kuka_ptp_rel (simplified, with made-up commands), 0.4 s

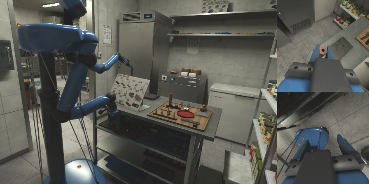R joints 0 -31 140 0 -100 -4, 269 -215 828, 15 0 -99, 8 -100 1, 94. L joints 25 61 59 36 -82 -40, 811 413 1160, 73 -30 -62, -38 -92 0, 24. Torso joints 645. Base. Camera -223 -1184 1383, 56 78 -26, 82 -57 5

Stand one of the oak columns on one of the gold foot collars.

R: PTP_REL {A1 0.11, A2 -0.01, A3 -0.02, A4 0.04, A5 0.02, A6 -0.10}
L: PTP_REL {A1 -0.09, A2 -4.66, A3 -1.26, A4 0.39, A5 5.00, A6 -3.64}
L: GRIP(0.6)
